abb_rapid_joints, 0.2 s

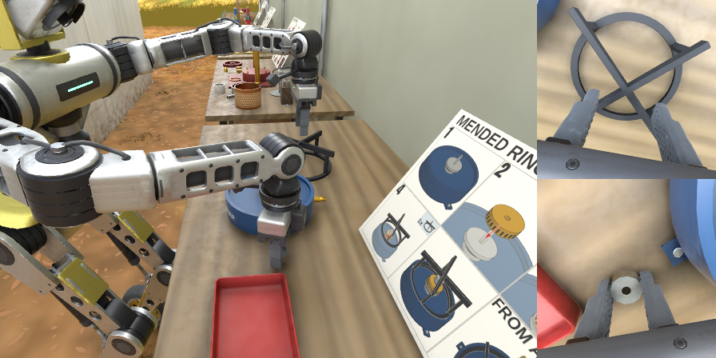R joints 85 20 -91 62 -93 85 -135, 562 -133 17, 0 0 -100, 6 100 0, 29. L joints 101 37 -98 70 -81 92 -131, 549 252 123, 0 0 -100, -30 95 0, 56. Torso joints 323. Base. Camera 644 -582 458, -19 84 -51, 98 22 -1
T_ROB_R: MoveAbsJ [85.0,20.5,-91.4,61.8,-92.5,85.3,-134.9], vmax, fine, tool0;
T_ROB_R: g_MoveTo 28.7;
T_ROB_L: MoveAbsJ [101.0,37.3,-98.5,69.5,-81.1,91.5,-130.5], vmax, fine, tool0;
T_ROB_L: g_MoveTo 55.9;
Set_torso [322.6];
Set_base [0.0,0.0,0.0];

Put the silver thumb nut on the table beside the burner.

T_ROB_R: MoveAbsJ [85.0,20.5,-91.4,61.9,-92.5,85.3,-134.9], vmax, fine, tool0;
T_ROB_R: g_MoveTo 67.9;
Set_base [0.1,0.0,0.0];
